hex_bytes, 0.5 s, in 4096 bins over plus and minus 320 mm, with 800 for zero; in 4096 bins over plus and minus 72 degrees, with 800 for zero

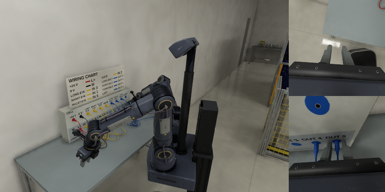R -154 805 1758, -59 69 42, 58 0 81, 26. L -274 636 719, -33 93 17, 46 0 89, 26. Base. Camera 890, 1 37 93, 100 -2 0

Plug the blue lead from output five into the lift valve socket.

78F8076687D47E5825C467FE8017FE800800800C2E7FE8017FF
